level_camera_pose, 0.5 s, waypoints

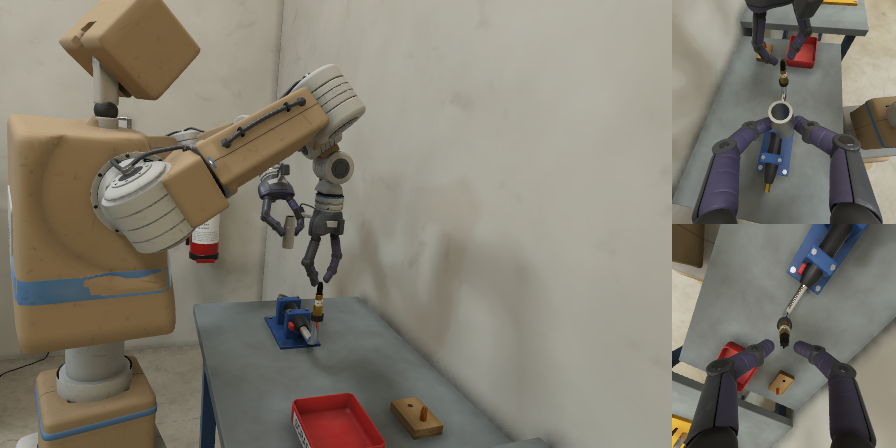R 3 329 943, 0 100 0, 62 0 78, 22, tips 0 -19 146, 0 19 146. L -86 270 1086, 38 71 -60, -85 0 -53, 19, tips 0 17 145, 0 -19 146. Base. Camera 537, 2 22 98, 99 -10 0
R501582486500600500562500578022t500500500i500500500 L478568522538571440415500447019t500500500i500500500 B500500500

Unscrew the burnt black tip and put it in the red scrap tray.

R501587486500600500562500578009t500507500i500492500 L478568522537571440415500447004t500460472i500555452
